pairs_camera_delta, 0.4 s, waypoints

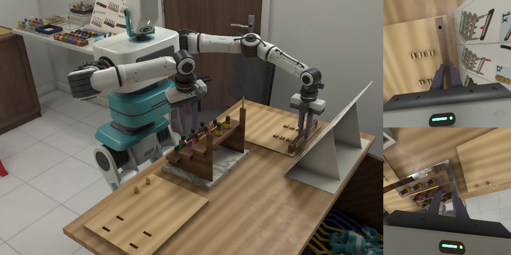R -10 -1 1386, 5 76 64, -91 31 -29, 32. L 471 28 1686, 3 86 51, 80 29 -53, 17. Base. Camera 922, -3 -86 -51

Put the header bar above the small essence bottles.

R: position x=-74 y=+61 z=+10 rotation rx=+10.2 ry=+21.9 rz=+14.7 | L: position x=+0 y=+0 z=+0 grip=-17 | base forward=+0 left=+0 turn_left=+0.0
